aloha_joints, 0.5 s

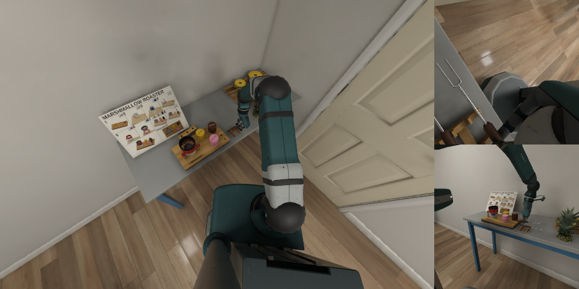R joints -9 58 81 59 135, 580 98 941, 8 44 -89, -63 -67 -39, 0, tips 15 36 124, 16 57 126, 7 44 67. Torso joints 788. Base. Camera 5 180 1722, 48 5 -87, 10 -100 0
[-0.161, 1.019, 1.405, 1.038, 2.356, 0.00, 0.015, 0.036, 0.124, 0.016, 0.057, 0.126, 0.007, 0.044, 0.067, 0.788, 0.000, 0.000, 0.000]

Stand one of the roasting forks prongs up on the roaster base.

[-0.188, 0.842, 1.750, 0.560, 2.168, 0.00, 0.016, 0.046, 0.121, 0.018, 0.048, 0.122, 0.007, 0.044, 0.063, 0.788, 0.000, 0.000, 0.000]
